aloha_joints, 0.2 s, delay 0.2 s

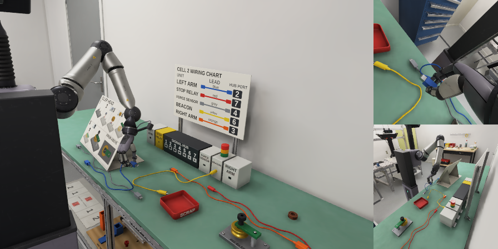R joints 147 36 -88 136 24 -30 136, -33 -380 102, -12 -26 -96, -39 90 -20, 12, tips 13 26 104, 17 51 105, 4 51 106, -11 47 103. Torso joints 823. Base. Camera -904 -38 585, 78 -54 -32, -56 -83 4
[2.560, 0.620, -1.529, 2.378, 0.414, -0.516, 2.369, 0.15, 0.013, 0.026, 0.104, 0.017, 0.051, 0.105, 0.004, 0.051, 0.106, -0.011, 0.047, 0.103, 0.823, 0.000, 0.000, 0.000]

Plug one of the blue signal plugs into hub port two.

[2.428, 0.597, -1.438, 2.340, 0.293, -0.428, 2.291, 0.00, 0.014, 0.038, 0.100, 0.017, 0.045, 0.103, 0.003, 0.045, 0.103, -0.011, 0.046, 0.103, 0.823, 0.000, 0.000, 0.000]
